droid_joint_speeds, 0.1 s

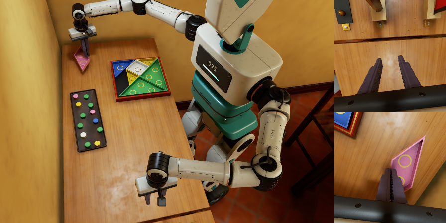R joints 87 71 -97 51 -85 81 70, 438 -655 64, 0 -1 -100, 100 -3 0, 3. L joints 97 40 -100 81 -84 85 -64, 540 250 118, 0 0 -100, 97 -24 0, 40. Torso joints 370. Base. Camera 763 540 1096, -38 -49 -79, -84 53 8

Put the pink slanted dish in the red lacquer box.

[0.14, 0.30, 0.10, 0.81, -0.16, 0.19, -0.90, 1.00, 0.00, 0.00, 0.00, 0.00, 0.00, 0.00, 0.00, 0.69, 0.000, 0.000, 0.000, 0.00]
